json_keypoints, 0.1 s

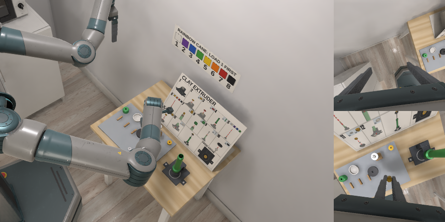R 619 -242 118, 0 0 -100, -32 -95 0, 18. L 675 308 310, 0 0 -100, 0 -100 0, 128. Base. Camera 146 -857 1434, 39 44 -81, 85 -51 13
{"right": {"points": [619.2, -241.8, 238.3, 625.5, -223.9, 118.3, 613.3, -259.5, 118.3]}, "left": {"points": [675.6, 307.7, 430.1, 675.3, 233.8, 310.0, 675.3, 381.8, 310.2]}, "base": [0.0, 0.0, 0.000]}

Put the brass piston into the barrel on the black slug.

{"right": {"points": [634.3, -281.5, 292.0, 639.2, -266.1, 172.0, 628.7, -297.1, 172.0]}, "left": {"points": [675.5, 307.6, 430.2, 675.3, 233.7, 310.2, 675.3, 381.7, 310.3]}}
